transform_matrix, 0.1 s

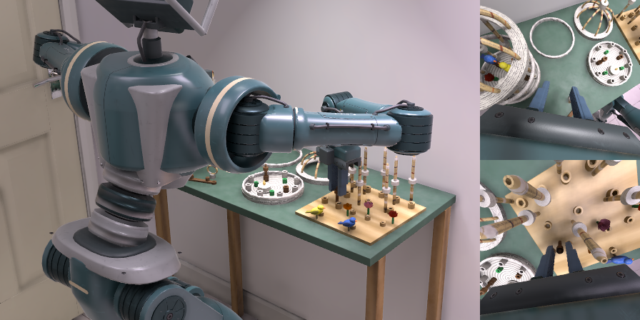R 418 -176 52, 0 0 -100, -26 -97 0, 23. L 384 209 110, 43 -34 -84, -62 -78 0, 40. Base. Camera -906 -1119 864, 66 63 -41, 68 -73 -4
right matrix: 0.965 -0.262 0.002 0.418 -0.262 -0.965 0.000 -0.176 0.002 -0.001 -1.000 0.052; gripper: 0.023
left matrix: 0.653 -0.624 0.429 0.384 -0.524 -0.781 -0.340 0.209 0.547 -0.003 -0.837 0.110; gripper: 0.040
base: 0.000 0.000 0.000

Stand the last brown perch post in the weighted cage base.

right matrix: 0.965 -0.262 0.003 0.418 -0.262 -0.965 0.000 -0.175 0.003 -0.001 -1.000 0.048
